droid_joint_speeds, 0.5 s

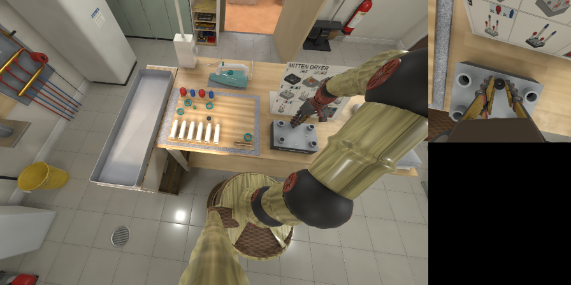R joints 30 6 30 99 0 43 -43, 477 -252 86, 1 0 -100, 23 -97 1, 25. Torso joints 214. Base. Camera 34 192 795, 38 2 -92, 6 -100 0

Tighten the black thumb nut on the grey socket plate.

[0.00, -0.01, 0.00, 0.01, -0.01, -0.01, 2.10, 1.00, 0.000, 0.000, 0.000, 0.000]
